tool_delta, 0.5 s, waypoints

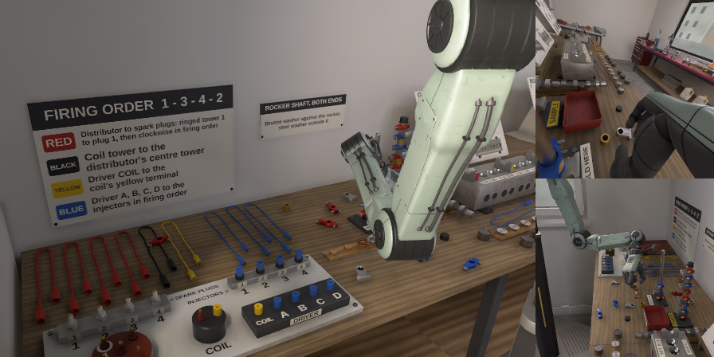R 382 605 1125, 8 94 32, 97 0 -26, 21, tips 22 28 129, 23 85 131, 8 52 89, -13 48 79. Base. Camera 1501, 1 41 91, 100 -2 0

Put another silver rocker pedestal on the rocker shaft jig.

R457577534512501464499t500500500i500499500m500500500r500500499
